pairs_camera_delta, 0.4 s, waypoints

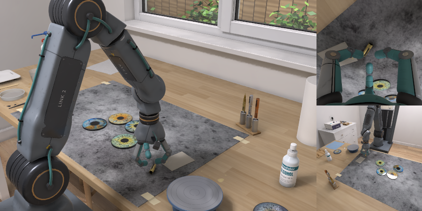R -25 181 1119, 1 90 43, -96 -10 25, 30, tips 0 -23 132, 20 11 133, -20 12 133. Camera 665, -1 -91 -42

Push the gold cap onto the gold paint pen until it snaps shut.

position x=+1 y=+20 z=+7 rotation rx=+0.0 ry=+0.5 rz=+0.2 grip=-1 thumb thumb_x=+0 thumb_y=+0 thumb_z=+0 index index_x=-1 index_y=+0 index_z=+0 middle middle_x=+0 middle_y=+0 middle_z=+0
